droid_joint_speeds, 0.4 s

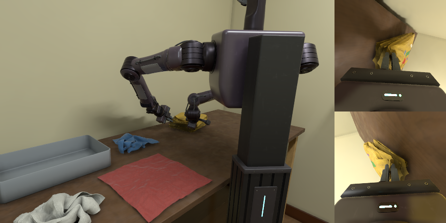R joints 63 -17 -105 59 -70 -77 101, 523 112 858, 82 -20 -53, -45 32 -83, 5. L joints 74 57 -118 79 7 19 -8, 616 248 858, 57 -61 -55, 46 -32 83, 6. Torso joints 771. Base. Camera -784 386 1271, 97 -8 -25, -7 -100 2

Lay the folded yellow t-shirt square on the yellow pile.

[-0.03, 0.08, 0.11, 0.08, 0.05, -0.09, -0.13, 0.84, 0.03, 0.00, 0.01, 0.02, -0.04, -0.01, 0.01, 0.81, -0.002, 0.000, 0.000, 0.000]
